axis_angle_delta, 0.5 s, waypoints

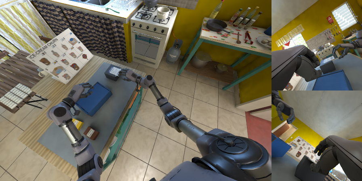R 681 -167 102, 71 52 -48, 38 29 88, 36, tips 15 22 124, 23 72 125, 5 72 126, -13 73 122, -34 73 110. L 627 79 180, 30 -56 -78, -57 55 -61, 14, tips 15 -32 124, 22 -62 125, 5 -61 125, -12 -62 122, -31 -62 110. Base. Camera 216 -32 725, 41 -24 -88, -51 -86 0

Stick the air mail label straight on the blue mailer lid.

right position: -0.1 -0.1 0.0; rotation: -0.82 0.28 -0.50 0.1; gripper: 3.5; thumb: 0.0 0.0 0.0; index: 0.0 0.0 0.0; middle: 0.0 0.0 0.0; ring: 0.0 0.0 0.0; little: 0.0 0.0 0.0
left position: -0.1 -0.1 0.0; rotation: -0.98 -0.08 0.20 0.1; gripper: 1.4; thumb: 0.0 0.0 0.0; index: 0.0 0.0 0.0; middle: 0.0 0.0 0.0; ring: 0.0 -0.1 0.0; little: 0.0 -0.1 0.0
base: 1.1 3.3 -4.1
